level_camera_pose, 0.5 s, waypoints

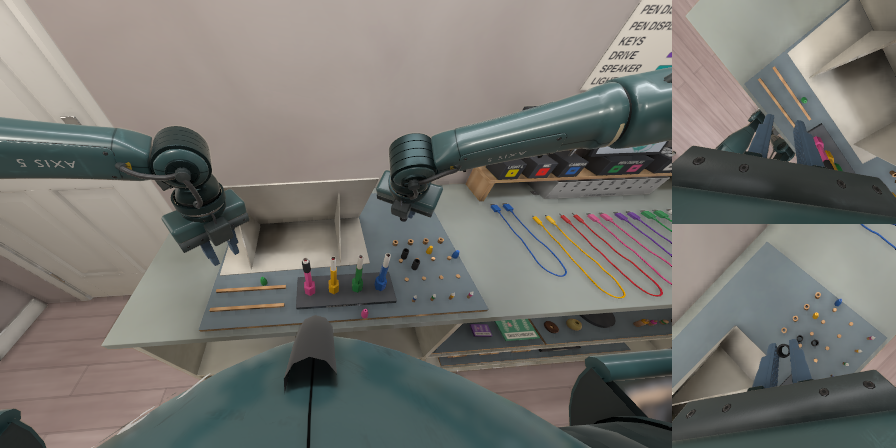R 162 350 386, 25 86 44, 86 1 -50, 16. L -219 353 267, -11 99 3, 70 6 71, 29. Base. Head -4 46. Camera 556, 0 71 70, 100 0 0
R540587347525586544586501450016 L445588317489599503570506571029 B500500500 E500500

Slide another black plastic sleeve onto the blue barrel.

R529586325532586538576500435000 L433589315494600502589504544029 E501500
